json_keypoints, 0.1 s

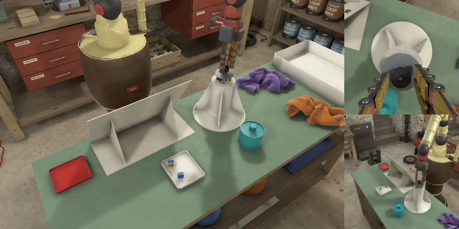R 563 289 1049, 0 0 -100, -36 93 0, 43. Camera 1241 -362 1637, -63 36 -68, 51 86 -2
{"arm": {"points": [563.0, 289.2, 1168.8, 574.3, 259.4, 1049.0, 551.8, 317.9, 1048.7]}}

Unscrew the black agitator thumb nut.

{"arm": {"points": [563.3, 288.6, 1170.1, 560.3, 256.8, 1050.3, 565.7, 319.2, 1049.9]}}
